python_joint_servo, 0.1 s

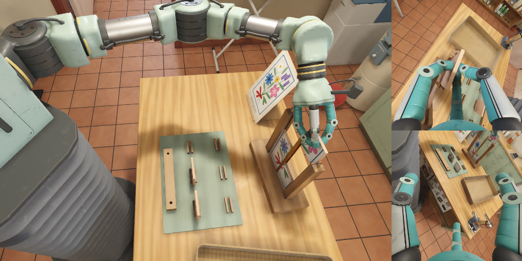R joints 17 65 19 134 -89 96 -140, 329 -236 373, 24 80 -55, 96 -27 3, 142, tips 0 -82 147, 71 41 147, -71 41 147. L joints 89 52 -81 51 -81 78 -111, 685 390 304, 48 -54 -68, -3 -79 61, 2, tips 0 6 146, 13 -7 147, -6 -3 146. Torso joints 445. Base. Camera 565 -2 802, -25 48 -84, 88 48 1
right.servo_j([0.304, 1.140, 0.329, 2.344, -1.546, 1.667, -2.439])
right.gripper.move(0.142)
right.move_thumb(0.000, -0.082, 0.147)
right.move_index(0.071, 0.041, 0.147)
right.move_middle(-0.071, 0.041, 0.147)
left.servo_j([1.554, 0.903, -1.409, 0.896, -1.413, 1.367, -1.930])
left.gripper.move(0.002)
left.move_thumb(0.000, 0.006, 0.146)
left.move_index(0.013, -0.007, 0.147)
left.move_middle(-0.006, -0.003, 0.146)
torso.move(0.445)
base.move(0.000, 0.000, 0.000)

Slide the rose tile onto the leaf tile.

left.servo_j([1.555, 0.908, -1.416, 0.922, -1.430, 1.343, -1.893])
left.gripper.move(0.000)
left.move_thumb(0.000, -0.005, 0.140)
left.move_index(-0.004, 0.004, 0.137)
left.move_middle(0.008, 0.005, 0.137)
base.move(0.000, 0.000, -0.001)
